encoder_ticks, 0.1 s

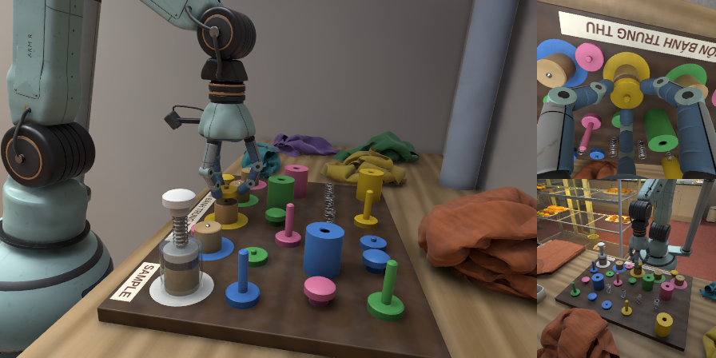R joints 16 -10 120 4 59 -78, 313 -85 85, 0 1 -100, 50 87 1, 36, tips 0 -26 146, 23 13 146, -23 13 146. Torso joints 146. Base. Camera 368 -687 297, 3 95 -31, 100 -2 4
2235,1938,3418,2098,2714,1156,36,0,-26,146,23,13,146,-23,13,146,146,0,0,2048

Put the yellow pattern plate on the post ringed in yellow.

2233,1936,3422,2095,2708,1157,22,0,-16,143,10,4,140,-10,6,140,146,0,0,2048
